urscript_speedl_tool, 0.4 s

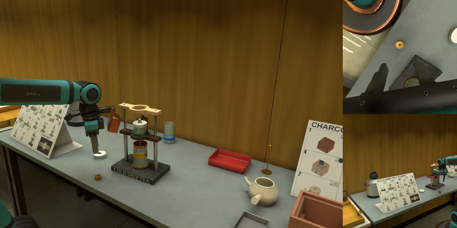R -295 463 961, 7 100 2, -27 0 96, 52. Base. Camera 610, 0 32 95, 100 -1 0

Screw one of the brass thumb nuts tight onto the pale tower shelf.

speedl(in_tool([-0.001, 0.003, 0.155, 0.01, 0.09, 0.02]), a=5)
rq_move(133)
set_base([0.000, 0.000, 0.000])
